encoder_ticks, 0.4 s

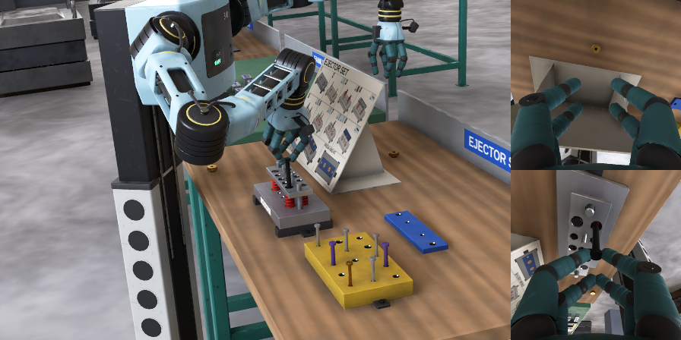R joints 47 51 -61 134 -96 93 30, 281 -101 990, -24 23 -94, -70 -71 0, 10, tips 18 -13 131, 19 14 130, -19 6 128, -19 -6 128. L joints 99 70 -96 98 -82 94 -22, 459 358 1071, -7 -5 -100, 65 -76 0, 36, tips 19 26 131, 19 -26 131, -19 -26 131, -19 26 131. Torso joints 777. Base. Camera 702 -1615 1521, -29 90 -34, 96 28 -8
2581,2625,1352,3568,951,3105,2391,10,18,-13,131,19,14,130,-19,6,128,-19,-6,128,3175,2846,951,3160,1112,3112,1800,36,19,26,131,19,-26,131,-19,-26,131,-19,26,131,777,0,0,2048

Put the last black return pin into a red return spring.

2570,2626,1341,3560,932,3094,2381,0,18,-2,127,19,-2,124,-19,-2,124,-19,2,125,3175,2846,951,3160,1112,3112,1800,35,19,26,132,19,-26,131,-19,-26,132,-19,26,131,777,0,0,2048
